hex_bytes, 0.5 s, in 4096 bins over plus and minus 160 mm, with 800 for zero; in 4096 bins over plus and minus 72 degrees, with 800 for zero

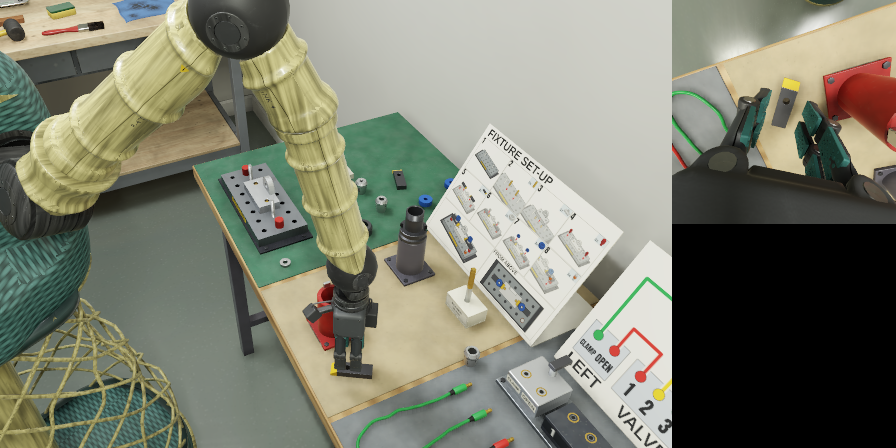R 25 975 745, 0 100 0, 12 0 99, 44. Camera 1894, 0 66 75, 100 0 0

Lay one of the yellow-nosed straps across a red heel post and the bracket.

7DD823A108008008009C8
